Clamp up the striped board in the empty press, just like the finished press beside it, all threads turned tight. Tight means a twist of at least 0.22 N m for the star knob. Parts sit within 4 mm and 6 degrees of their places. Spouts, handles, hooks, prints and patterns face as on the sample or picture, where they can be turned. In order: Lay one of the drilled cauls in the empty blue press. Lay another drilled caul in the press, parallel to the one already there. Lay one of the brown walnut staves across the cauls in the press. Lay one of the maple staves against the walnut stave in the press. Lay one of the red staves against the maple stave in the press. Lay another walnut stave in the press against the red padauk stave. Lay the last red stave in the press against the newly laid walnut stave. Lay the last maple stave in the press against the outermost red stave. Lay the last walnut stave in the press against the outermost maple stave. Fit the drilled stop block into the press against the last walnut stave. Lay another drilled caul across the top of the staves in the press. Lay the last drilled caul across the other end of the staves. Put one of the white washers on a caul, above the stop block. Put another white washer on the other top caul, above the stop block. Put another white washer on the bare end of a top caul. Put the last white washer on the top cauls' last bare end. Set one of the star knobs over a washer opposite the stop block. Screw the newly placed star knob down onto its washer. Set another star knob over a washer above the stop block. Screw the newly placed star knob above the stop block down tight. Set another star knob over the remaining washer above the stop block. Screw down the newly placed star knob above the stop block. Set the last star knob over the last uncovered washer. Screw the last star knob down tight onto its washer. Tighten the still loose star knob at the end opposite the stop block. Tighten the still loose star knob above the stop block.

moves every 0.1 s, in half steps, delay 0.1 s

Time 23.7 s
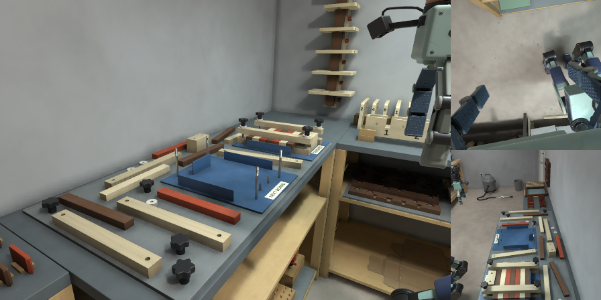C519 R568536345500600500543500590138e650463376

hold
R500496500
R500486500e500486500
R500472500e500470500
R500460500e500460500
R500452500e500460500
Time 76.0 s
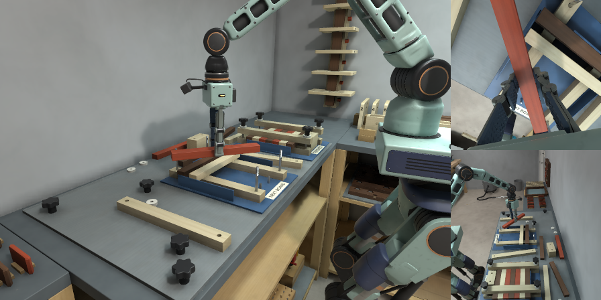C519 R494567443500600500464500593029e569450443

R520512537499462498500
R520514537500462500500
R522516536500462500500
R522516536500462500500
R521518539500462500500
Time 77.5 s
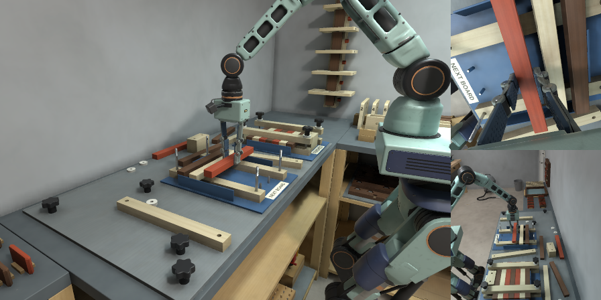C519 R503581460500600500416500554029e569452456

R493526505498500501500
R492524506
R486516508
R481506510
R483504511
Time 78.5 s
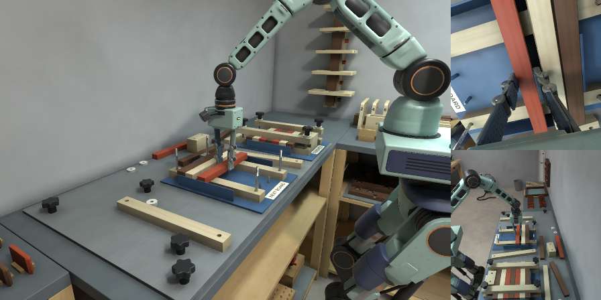C519 R498587464500600500416500554029e563458459

R500502500500500500506
hold
hold
R500496500
R500480500
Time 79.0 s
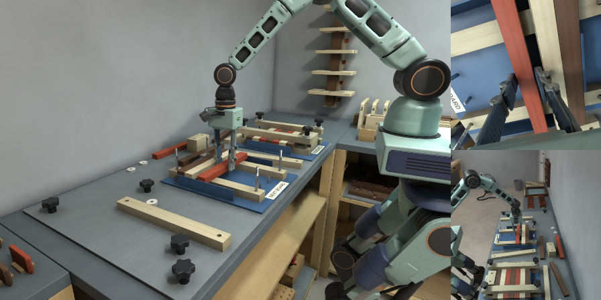C519 R498587464500600500416500554035e563458458

R500462504
R500456522500498500500
R499460544501496502500
R500472572502496504500
R498484592502496506500
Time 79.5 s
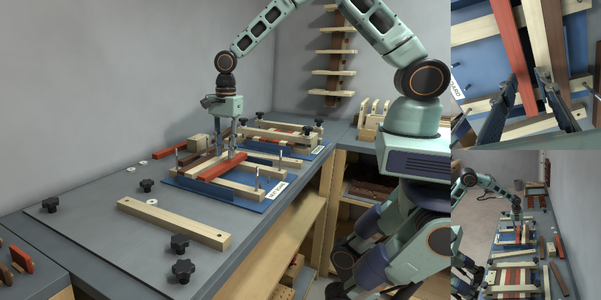C519 R498578470499600500415499553035e568454460

R498492603504496505500
R499496605504494505500
R500494602505494507500
R500496607505494507500
R499498605503494507500
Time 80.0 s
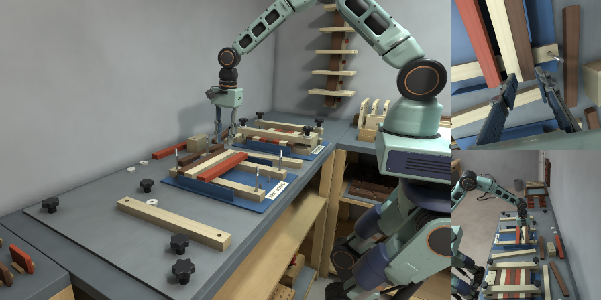C519 R498576501493600504413492548035e572457474

R498500603502494506500
R500500602505496507500
R498502603505496507500
R499502605505494507500
R498504603503494507500
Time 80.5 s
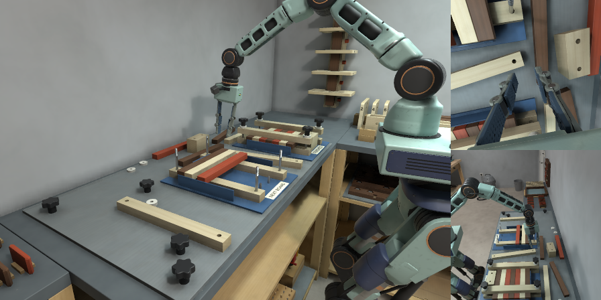C519 R498576530487599506411486543035e574464488

R500504602503496507500
R500504602503494507500
R498506603505494507500
R499508605505496507500
R496510599503496507500
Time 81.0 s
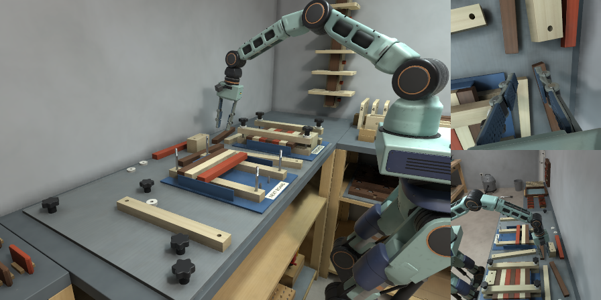C519 R497578558481598507410480538035e575478502

R497512590503496507500
R498518562
R499520533503498503500
R498514512
R500504504
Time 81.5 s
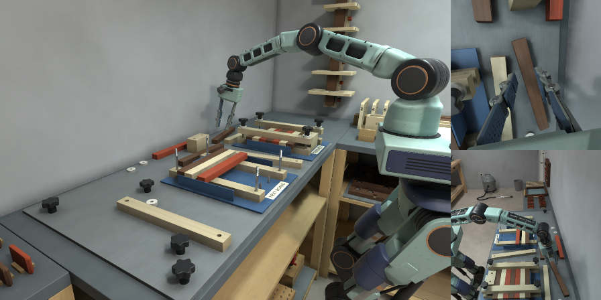C519 R497582573478597508409476535035e575491508

hold
hold
R496516502500500500505
R491534504
R488548503
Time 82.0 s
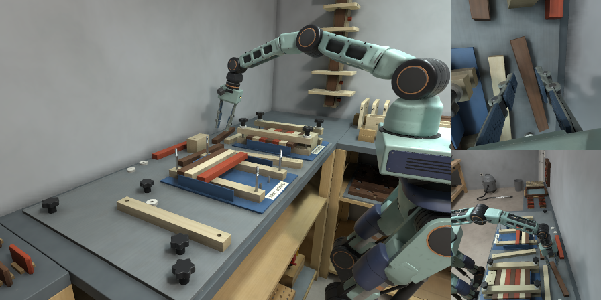C519 R496585573478597508409476535040e574495509

R488548503
R491540504
R493528503
R496512502
hold
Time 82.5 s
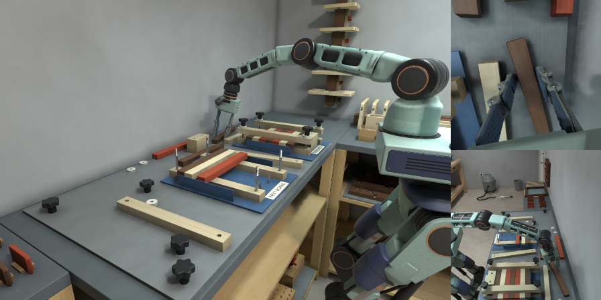C519 R494595574478597508409476535040e571503509

R500500500
hold
R500500500500500500460
hold
hold
hold
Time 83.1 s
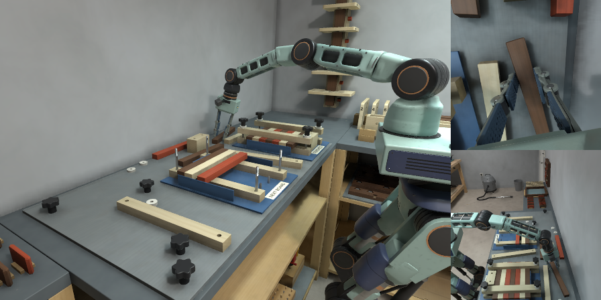C519 R494594574478597508409476535032e571503509

hold
hold
R500498500
R499480498
R501456491
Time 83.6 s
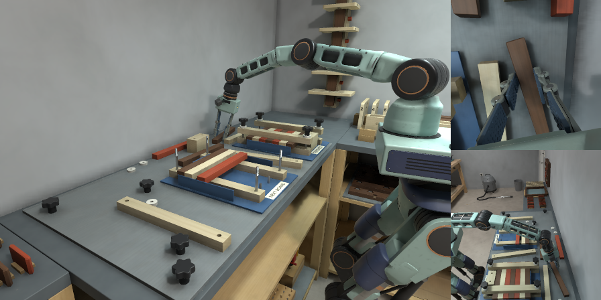C519 R494594574478597508409476535031e571503509

R501432471502502499500
R502420449
R503420431500502500500
R505426424497504499500
R505438415499504498500
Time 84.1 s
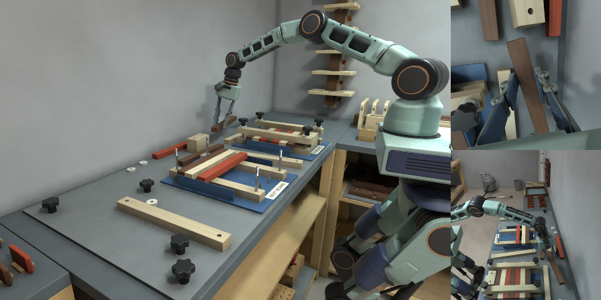C519 R495574560477597509410475537031e576477502

R505444409499504498500
R504448407e511426439
R505450409499504498500e511434439
R504458403499504498500e514440440
R504470403500504500500
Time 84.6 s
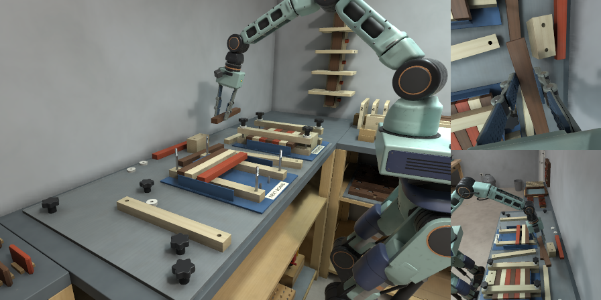C519 R496560534478597511412476540031e580456485

R504484396498504501500
R506494396497504499500
R505502398499504498500
R504506396499504498500
R505512398500504500500
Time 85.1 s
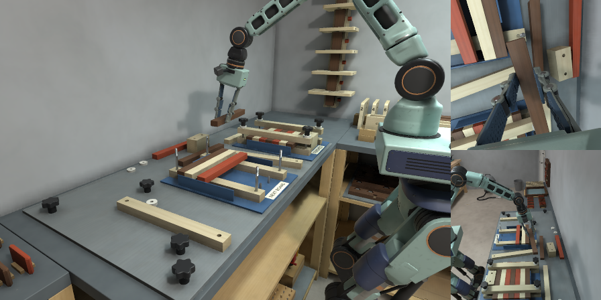C519 R497558506479597511414476544031e583446470

R507518397500504500500
R506522396499506498500
R504524396
R505524398500504500500
R505522400500504500500
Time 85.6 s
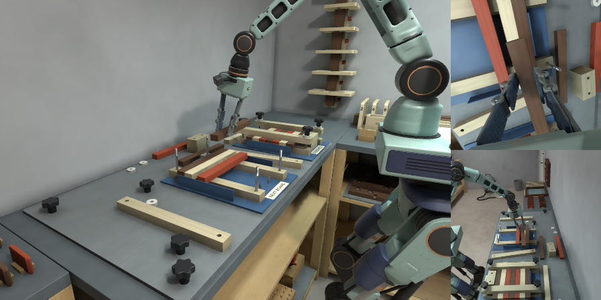C519 R499565477479597512416476548031e582443457

R507524397499504498500
R504526396499504498500
R505528398500504500500
R506526406500504500500
R506528426500504500500
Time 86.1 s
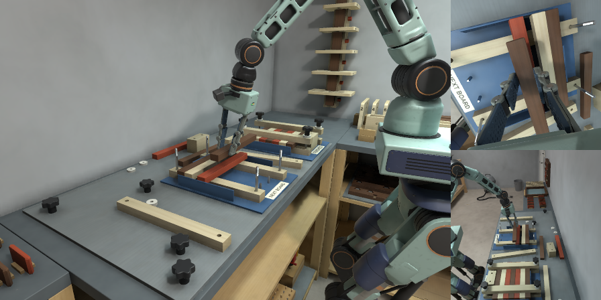C519 R500572450480597513418476552031e578443443

R503530451
R501532476
R501530493
R500518500
R500504500
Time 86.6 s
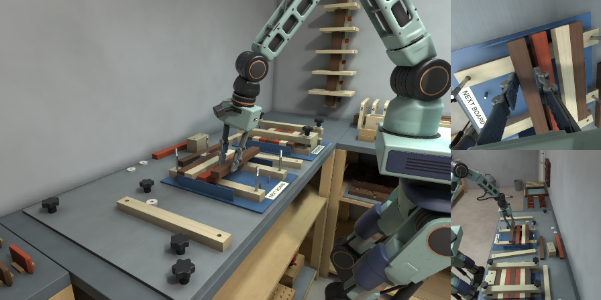C519 R501579443480597513418476553031e574446439

hold
hold
R501510502
R499522503
R499528503
R496526502500502500500
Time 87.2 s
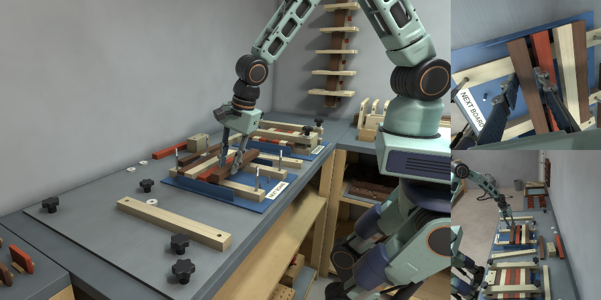C519 R500583443480597513418476553031e571448439

R490516507
R481506512
R483502511
R490506507
hold
